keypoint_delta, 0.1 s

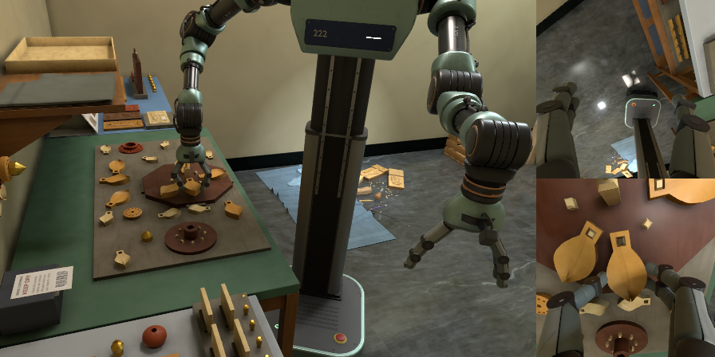R -208 659 1176, 0 100 0, 97 0 24, 46, tips 0 -31 145, 12 32 146, -12 31 147. L 349 458 568, 0 100 0, -98 0 19, 126, tips 0 75 145, 12 -74 147, -12 -74 147. Base. Camera 720, 2 47 88, 100 -5 0

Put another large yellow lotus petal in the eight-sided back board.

R500504500515500502486500496t500517495i500484497m500486497 L500500500500500500500500500 B500500500
